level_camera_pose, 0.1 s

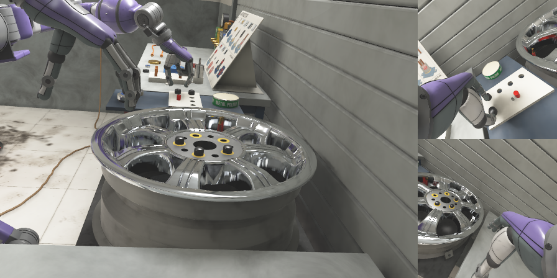R -154 154 508, 0 100 0, 100 0 9, 96, tips 15 -12 123, 21 106 124, 4 106 125, -13 107 122. L -68 289 1187, 0 100 0, -100 0 -9, 20, tips 15 -23 124, 15 -71 125, 7 -44 74, -10 -40 66. Base. Camera 1197, 4 37 93, 99 -10 0
R462538377500600500600500509096t500500500i500500500m500500500r500500500 L483572547500600500400500491020t500500500i500500500m500500500r500500500 B500500500

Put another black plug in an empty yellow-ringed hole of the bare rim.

R462539377 L483573547500600500400500491020
